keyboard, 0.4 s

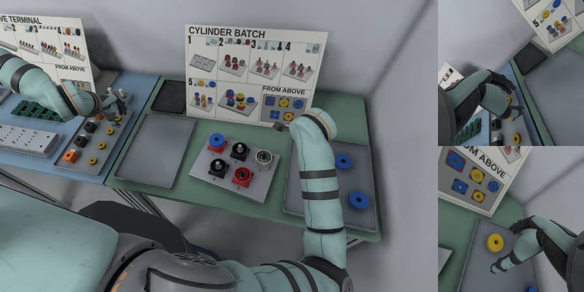R 219 577 369, 0 100 -1, 71 0 71, 76, tips 13 -5 105, 20 83 105, 6 84 106. L -344 530 465, 0 100 0, -5 0 -100, 36, tips 13 -15 104, 20 -64 105, 6 -64 105. Base. Camera 661, -7 83 55, 100 8 0

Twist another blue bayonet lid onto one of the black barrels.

R> d80 f13 s15 q7
